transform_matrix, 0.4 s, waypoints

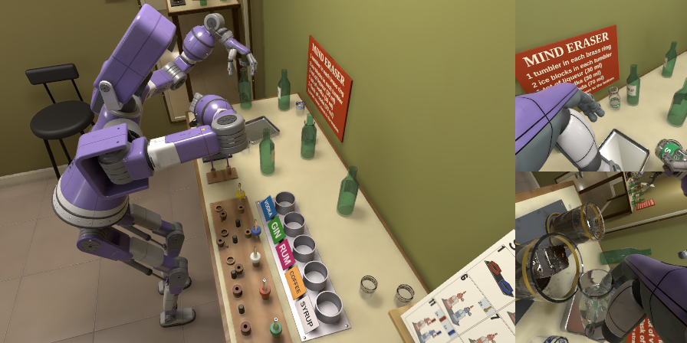R 438 178 130, 60 -5 -80, 8 100 -1, 45, tips 16 17 124, 21 78 125, 3 76 125, -12 69 121. L 521 312 271, -12 -39 -91, -95 31 0, 74, tips 15 -2 124, 23 -91 126, 7 -91 126, -10 -40 66. Base. Camera 281 -986 956, 15 71 -69, 97 -25 -4
right matrix: -0.795 0.083 0.601 0.438 0.063 0.997 -0.055 0.178 -0.603 -0.006 -0.798 0.130; gripper: 0.045; thumb: 0.016 0.017 0.124; index: 0.021 0.078 0.125; middle: 0.003 0.076 0.125; ring: -0.012 0.069 0.121
left matrix: -0.286 -0.950 -0.125 0.521 -0.866 0.312 -0.392 0.312 0.411 -0.004 -0.912 0.271; gripper: 0.074; thumb: 0.015 -0.002 0.124; index: 0.023 -0.091 0.126; middle: 0.007 -0.091 0.126; ring: -0.010 -0.040 0.066
base: 0.000 0.000 0.000

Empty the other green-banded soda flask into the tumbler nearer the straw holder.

right matrix: -0.697 0.083 0.712 0.436 0.050 0.996 -0.067 0.178 -0.715 -0.012 -0.699 0.136; gripper: 0.030; thumb: 0.018 0.052 0.114; index: 0.020 0.055 0.120; middle: 0.005 0.064 0.122; ring: -0.012 0.068 0.121
left matrix: -0.286 -0.950 -0.125 0.521 -0.866 0.312 -0.392 0.311 0.411 -0.004 -0.912 0.271; gripper: 0.075; ring: -0.010 -0.041 0.065
